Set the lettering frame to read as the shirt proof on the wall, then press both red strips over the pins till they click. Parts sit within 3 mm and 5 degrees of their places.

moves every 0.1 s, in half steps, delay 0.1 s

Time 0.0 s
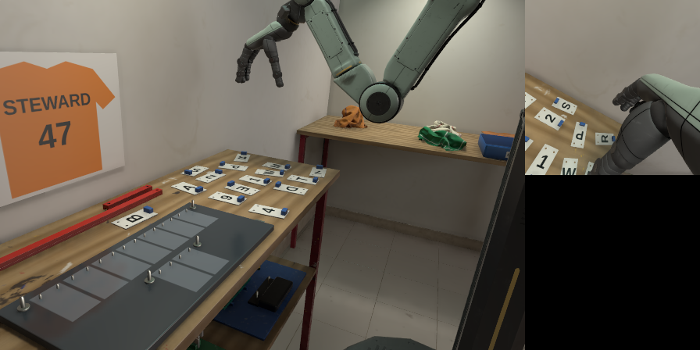C519 R499521527500600500416500554115t519487648i527625649m505626650r484626645e579527489

hold
Rm500498500
Ri497500500m500477498r500488501
Ri495500500m501448482r500451492
Ri493500499m502436455r502430465
Rm502454450r503440438
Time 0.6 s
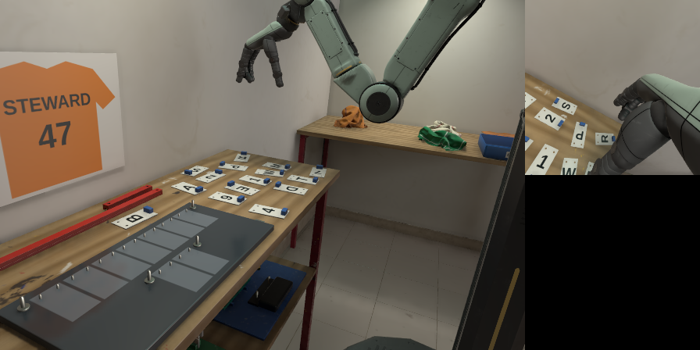C519 R499521527500600500416500554099t519487648i523624649m506585640r483592643e579527489

Rm502480464r504472445
Rm501495486
Rm500498492r500500491
Ri500501500m500500494
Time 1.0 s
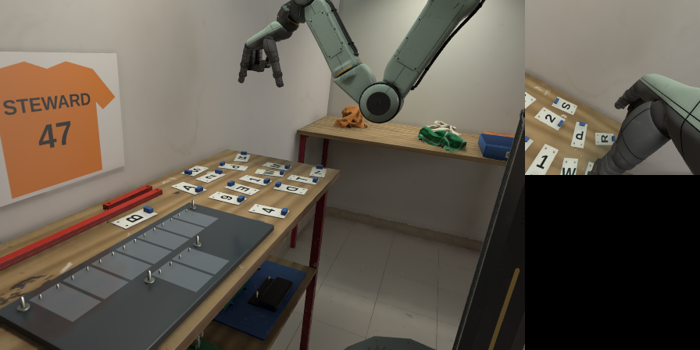C519 R499521527500600500416500554081t520487647i520621650m508553595r487548581e579527489

R502508492t500503501i500497500m500500496
R507520477500498500500t500507501i500494500
R514540450500496500500t500510501i500491500
R521564422500492500500t500511500i500490500
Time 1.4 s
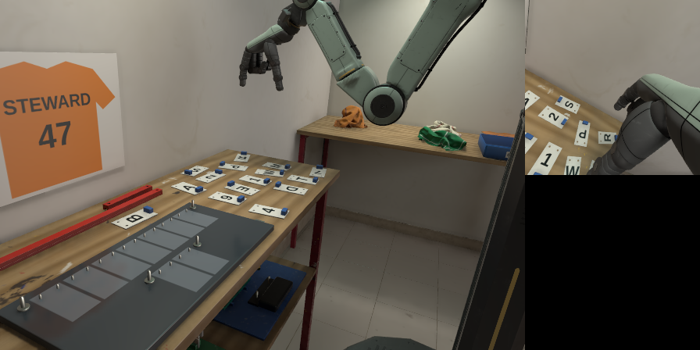C519 R500524524500600500415500553073t520492649i520616650m508553590r487548580e581528488

R526584400500490500500t500510500i500490500
R530596386500490500500t500510500i500489500
R534602382500490500500t500511500i500489500
R534604379498490501500t500511500i500489500
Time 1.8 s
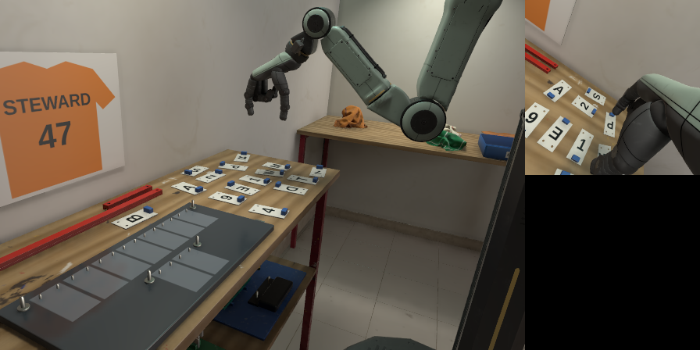C519 R506543501500600501412500547053t520505649i520602650m508553590r487548580e600535475

R533604380498488501500t500511500i500489500
R531600385498488501500t500510500i500489500
R530594391498490501500t500510500i500489500
R528582395498490501500t500510500i500495500
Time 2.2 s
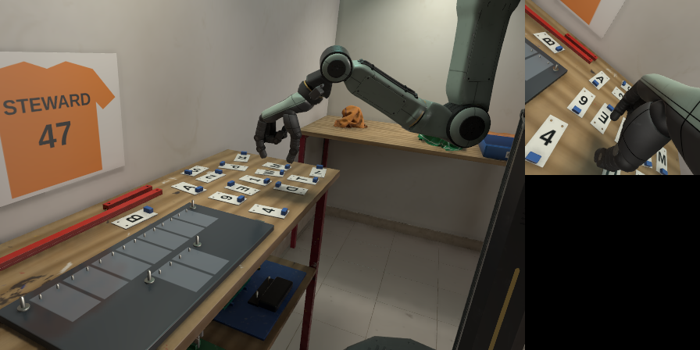C519 R514565475500600501408500540033t520519649i520588650m508552590r487548580e623536471

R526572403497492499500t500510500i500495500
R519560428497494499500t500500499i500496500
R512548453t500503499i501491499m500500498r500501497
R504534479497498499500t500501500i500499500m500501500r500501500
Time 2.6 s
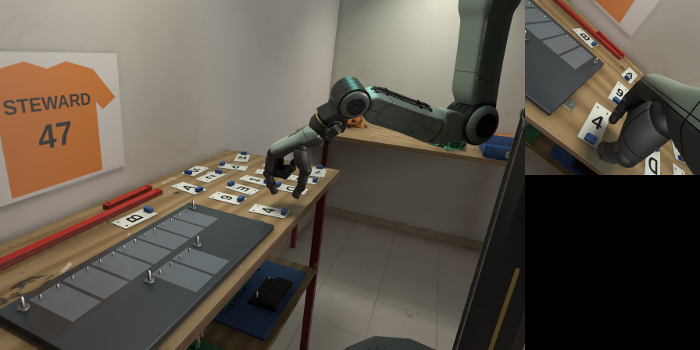C519 R519580457500600501406500535022t520526648i520582650m508552590r487548580e630535475

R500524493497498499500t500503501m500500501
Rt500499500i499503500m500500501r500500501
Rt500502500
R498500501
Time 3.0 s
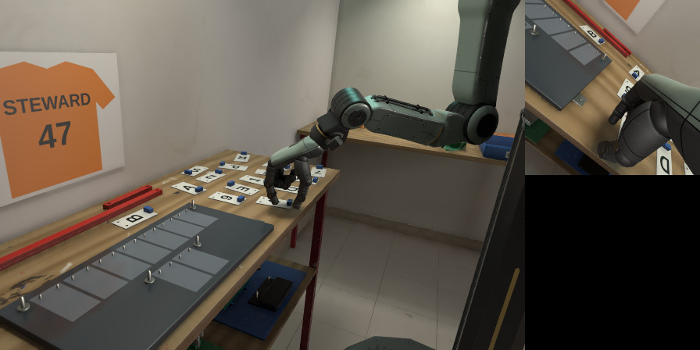C519 R519584455500600500406500534020t520528649i520581650m508553590r487549580e630535476

hold
R500498500
R500488500
R501478502
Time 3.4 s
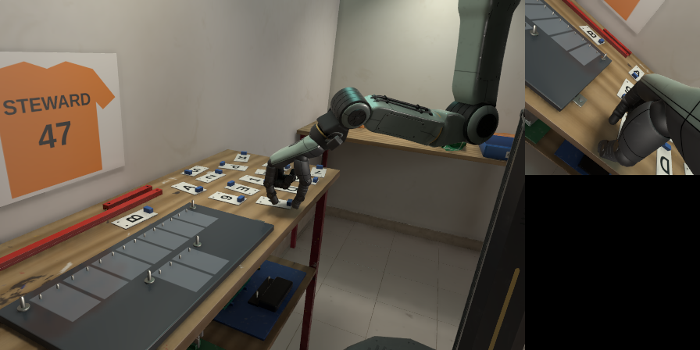C519 R519584455500600500406500534018t520530649i520581650m508553590r487549580e630535476

R503466510504500500500
R506460522510498497500
R513476541517496494500
R516500558525494492500
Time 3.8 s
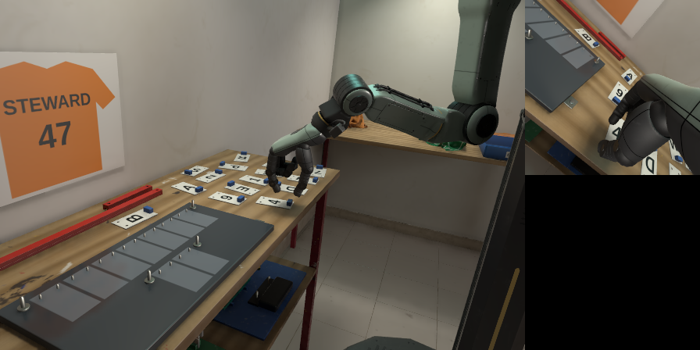C519 R520577459502600505406500533018t520530649i520581650m508553590r487549580e630535476

R514522550523494491500
R511536533516496495500
R505534516508498498500
R500524504
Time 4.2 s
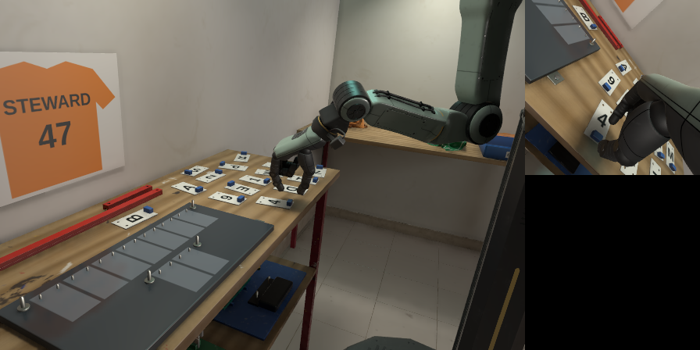C519 R523582469506598519404500529018t520530649i520581650m508553590r487549580e632534476

hold
R500502500
hold
hold
R500510500t500501500
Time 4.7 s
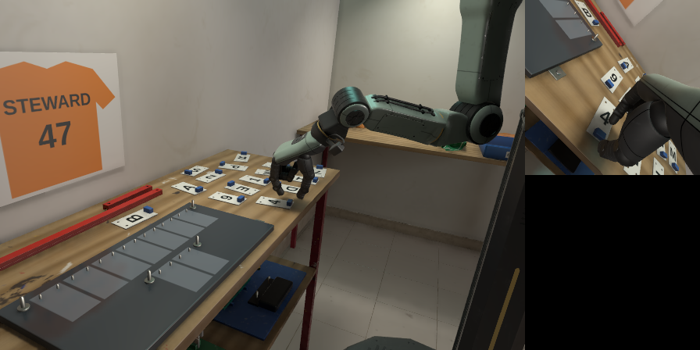C519 R523584469506598520404500529018t520530649i520581650m508553590r487549580e633534476

R498518501500502500500t499504500i500496500
R498522501
R499518498t500504500
R500514500t500504500i500496500
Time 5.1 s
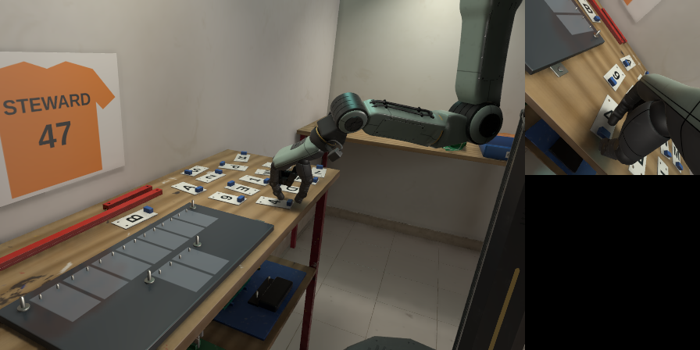C519 R523588469506598519405500530013t519534649i520578650m508552590r487549580e632534476

Rt500504500i500496500
R502504499t500504500i500496500
Rt500504500i501496500
R500504500502500499500t500499500i501495500
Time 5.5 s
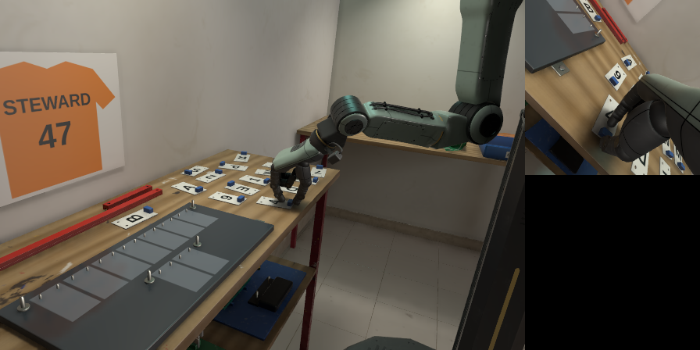C519 R523589469506598520405500530007t519537649i521575650m508552590r487549580e632534476

Ri501495500
Ri501494500
R503506501i500494500
R503504501i500495500
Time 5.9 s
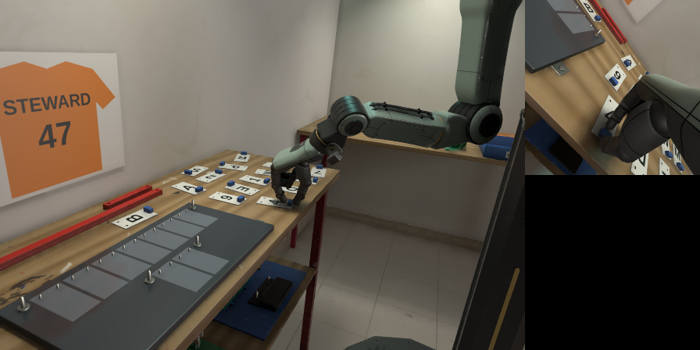C519 R522589469506598520405499530006t519536649i522569650m508552590r487549580e632534476

R503502501i500495500
Rt500504499i500497499
Rt501509498i501493497m500500498r500500498
R500498500t501514497i502490496m500500496r500500496
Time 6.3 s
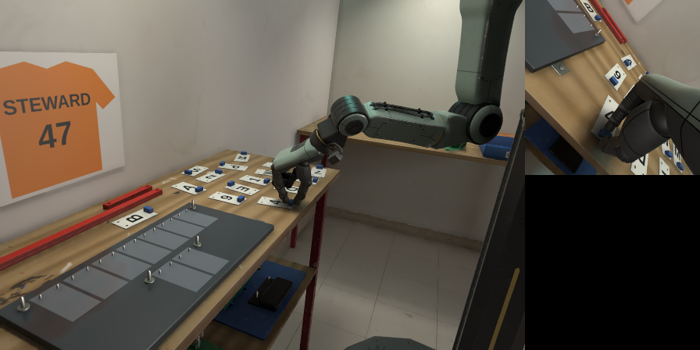C519 R523589469506598520405500530003t519536649i522565650m508552590r487549579e632534476

R500492500t501514497i502489496
R500480500t501511497i502490496m500500496r500500496
R497470499t501506499i501493498m500500496r500500497
R490462495500502500500t502504499i501495498m500500496r500500497
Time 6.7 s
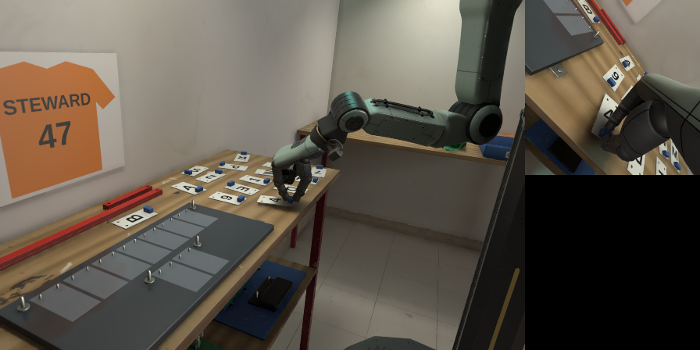C519 R523586469506598520405500530001t519539648i522565650m508553585r487549575e632534476

R476458487499506498500m500500496r500501497
R451462476499512498500m500500496r500501497
R427468464500520500500m500501497
R410480456500524500500t501507498i501493498r500501498
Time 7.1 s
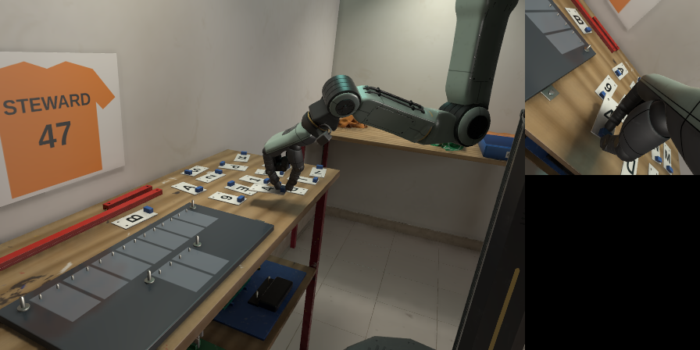C519 R515577465508598519407500537002t519538649i523565650m508553579r487550571e624536474

R402492449500524500500t501509498i501491498m500501498
R401498448500524500500t501510498i501490497r499501498
R403500451500524500500t502511497i502488496m500500498
R408500455500524500500t502512497i502488495
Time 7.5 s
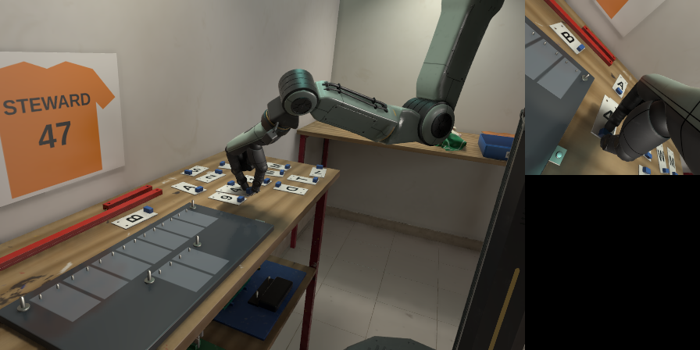C519 R494576454512598518416500554002t519539649i522565650m508554577r486551569e597534464

R413498457500522500500r500501499
R419498458499520503500
R425498461499520503500
R433500466498518501500
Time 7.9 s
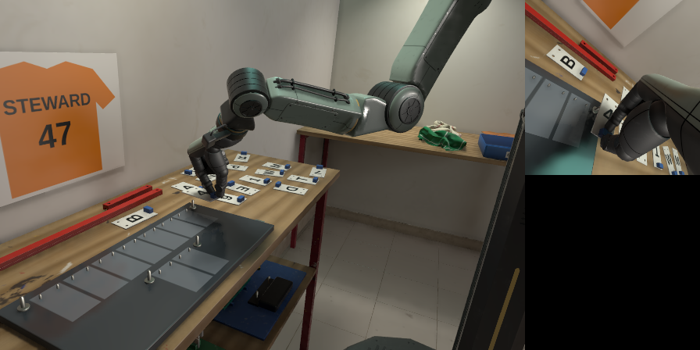C519 R475576445515598516426500567001t519539649i523564650m508554576r486552568e574525453

R450500474498512501500
R467500485501508502500
R484498493
R496498498t503510497i501491497
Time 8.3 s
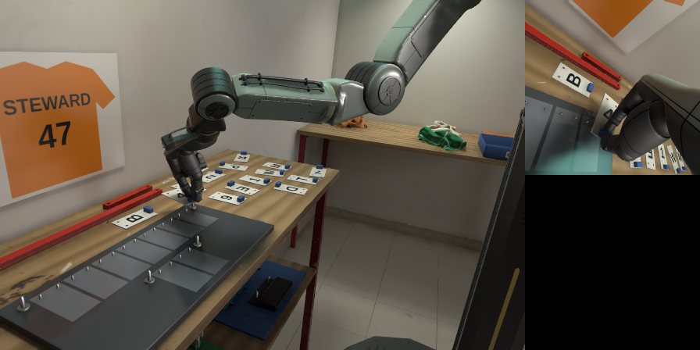C519 R465576440516598515433500574001t519539649i523564650m508554576r486552568e559515446

R503500501498500501500t502506498i500494498
Rt502505499i500496499
Rm500500501r500499501
Ri501495498m500500502r500499502 B501500506
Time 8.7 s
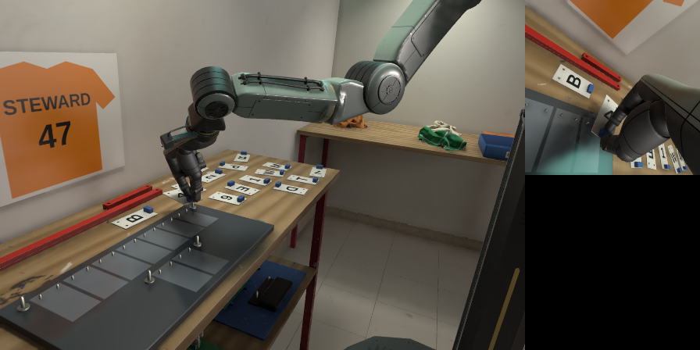C519 R465576439515598514433500574002t519538649i522565650m508554576r486552568e559515446

Ri501494498 B502500517
B502500530
R500500496 B503500541
B505500550
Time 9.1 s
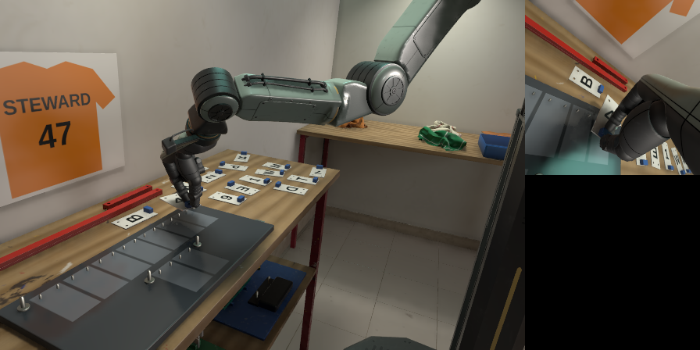C519 R466576429515598515428500570002t520538649i522565650m508554578r486551569e559515443

B505500556
B505500559
B505500558
B505500554
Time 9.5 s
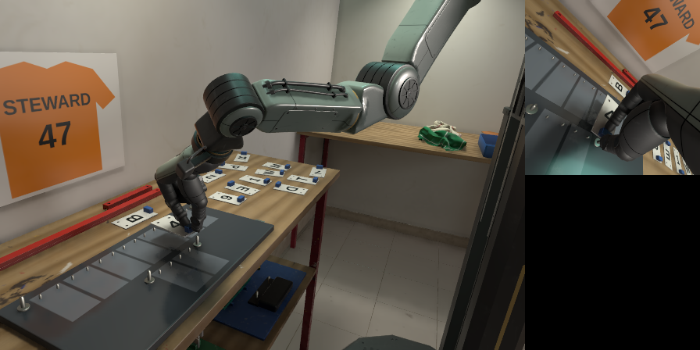C519 R472576402512598517417500556002t520538649i522565650m508554578r486551569e561515432

B504500548
B504500540
B503500529
R499500503 B502500516
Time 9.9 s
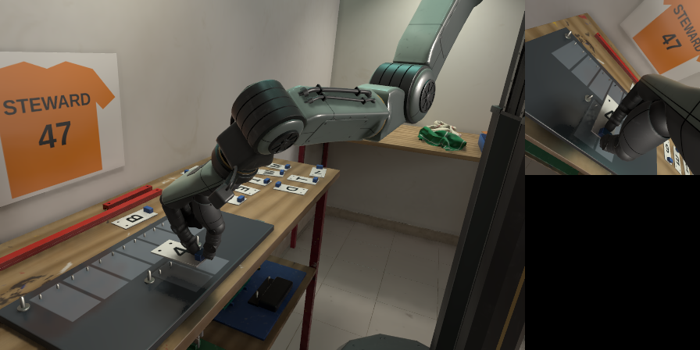C519 R480576381509598519410500544002t520538649i522565650m508554578r486551569e564515423

R498500504
hold
hold
hold
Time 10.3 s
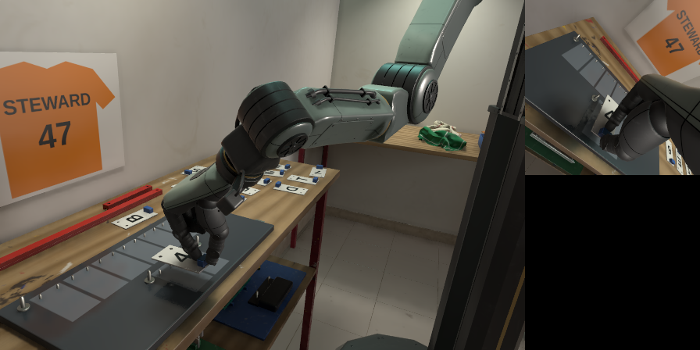C519 R481576379509598519410500543002t520538649i522565650m508554578r486551569e565515421

hold
R499510503
R499522505
R499524505500502500500
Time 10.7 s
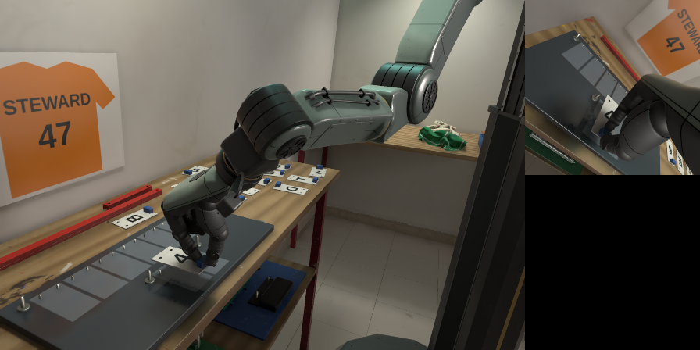C519 R481577379509598519410500543002t520538649i522565650m508554578r486551569e565515421

R498518501
hold
R500502500
hold
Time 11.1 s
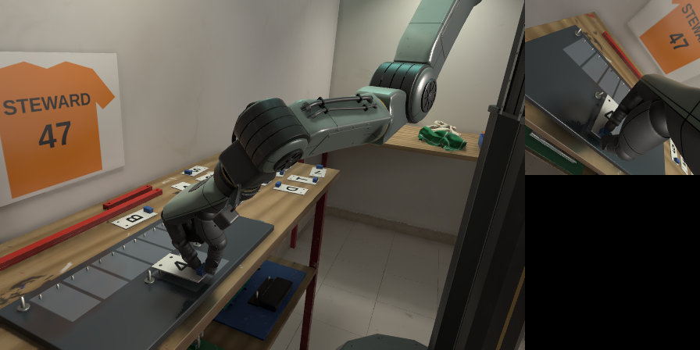C519 R480581380509598519410500544002t520538649i522565650m508554578r486551569e564514421

hold
Ri501495498r500499502
hold
hold
Rr500499501
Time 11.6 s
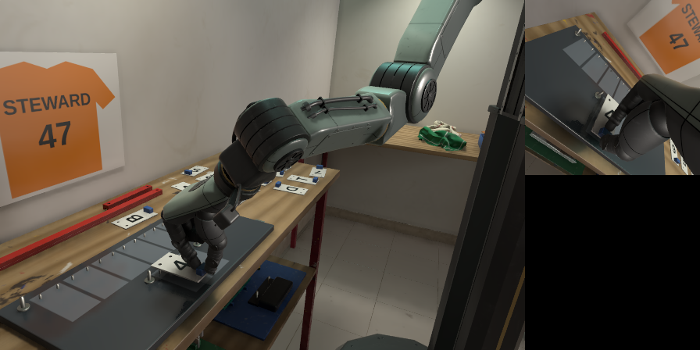C519 R480581380509598519410500544002t520538649i522565650m508554578r486550571e564514421

hold
Rr500499501
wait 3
R498502501499504498500
R495506503498508497500
R497506502
R498508501
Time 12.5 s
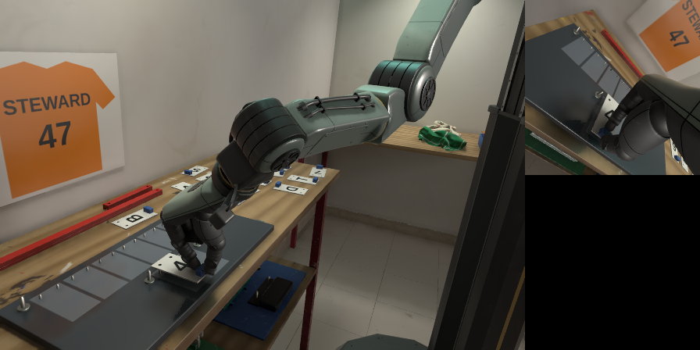C519 R480581380511598518411502546002t520538649i522565650m508554578r486549572e563513420

R500510500
R502512499
R502512499
R500510500
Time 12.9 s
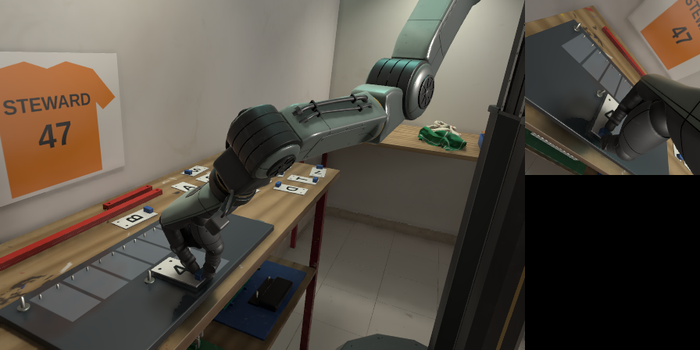C519 R480583380511598517412502547002t520538649i522565650m508554578r486549572e562513420

hold
hold
R500500500
hold
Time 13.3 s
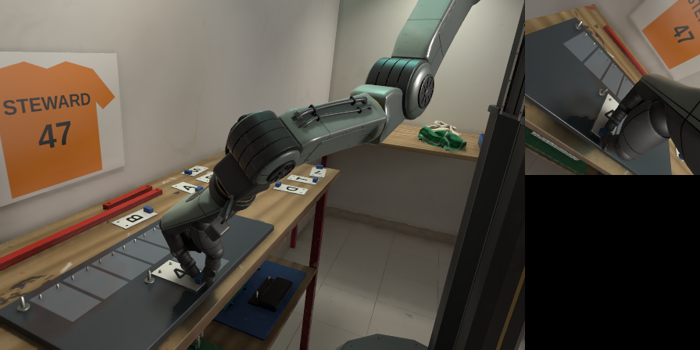C519 R480585380511598518412502547002t520538649i522565650m508554578r486549572e562513420

Rt501504499i501496499r500499501
Rt500501500i500499500r500499500
Rt500499500i500501500r500501500
Rr500501499
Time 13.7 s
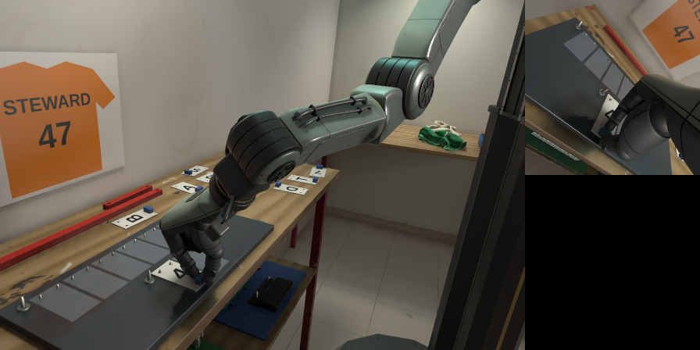C519 R480585380511598517412502547003t520538649i522566650m508554578r486548573e562513420

Rt500499500i500501500
Rt500499500i500501500
Rt500497500i499503500
Rt500494500i498510500m500500502r500500503
Rt500492500i498514500m500501504r500499505
Rm500499508r500499506
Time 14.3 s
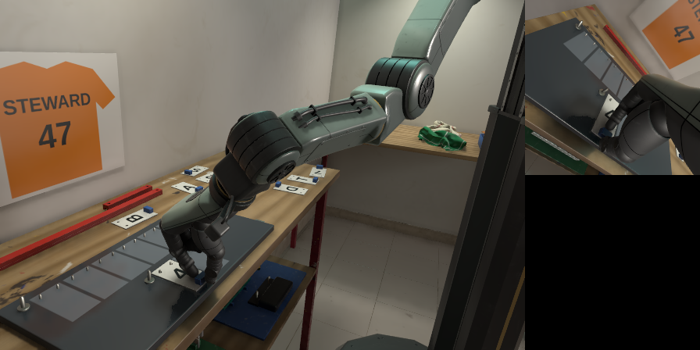C519 R480585380511598517412502547009t519534649i521570650m508554579r486549573e562513420

Rt500497500m500500505
Rt500501500r500500503
Rm500500503
R501498502
R501496502
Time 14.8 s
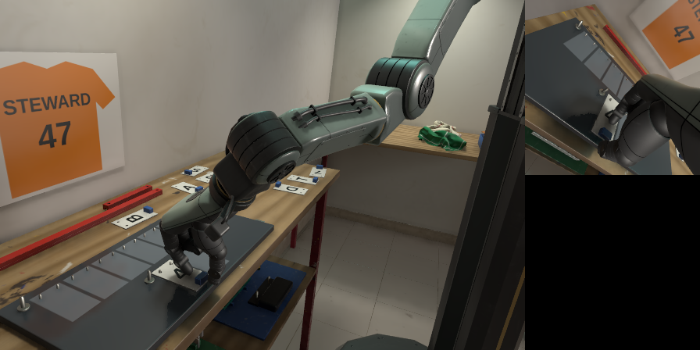C519 R480585380511598517412502547019t519529649i520581650m508554586r486548579e562513420

R500490500m500500502
R500484500
R500476500m500499501
R501470502
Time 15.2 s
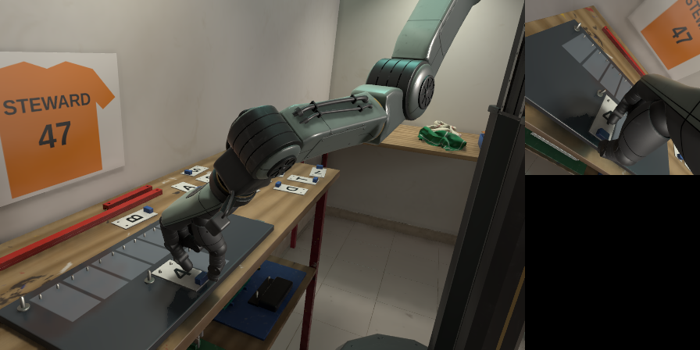C519 R480583380511598517412502547018t520530649i520582650m508553589r486548580e562513420

R504466514501500502500
R509470530502498503500
R517482555499496503500
R522494580497496502500
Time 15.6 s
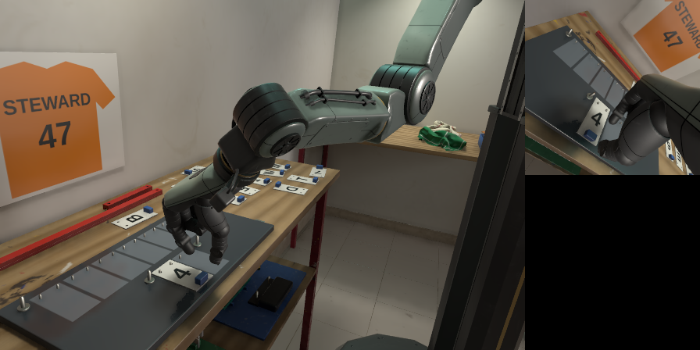C519 R481576383510598518411500546018t520530649i520582650m508552589r486548580e565516423

R528502600497496502500
R531502610497494502500
R533502618498494501500
R535502624498494501500
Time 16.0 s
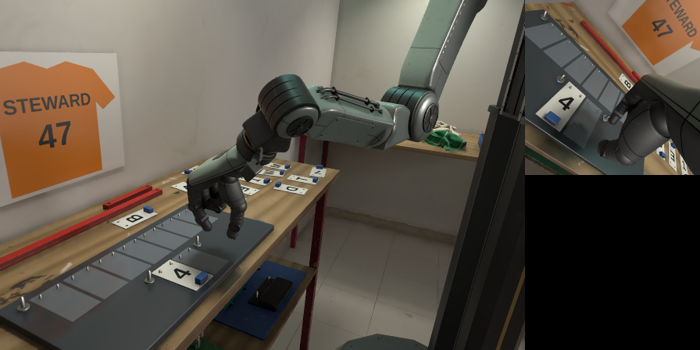C519 R486575403507599515409500542018t520530649i520582650m508552589r486548580e577528440

R536502625497494502500
R535500624497494502500
R535500624497494502500
R535502624497494502500
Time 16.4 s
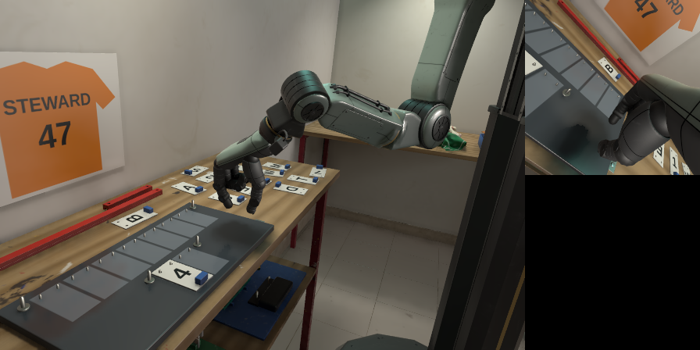C519 R494575430505599512407500538018t520530649i520582650m508552589r486548580e594535458

R533502620497494502500
R531500614498494501500
R532500607498494501500
R529500599498494501500
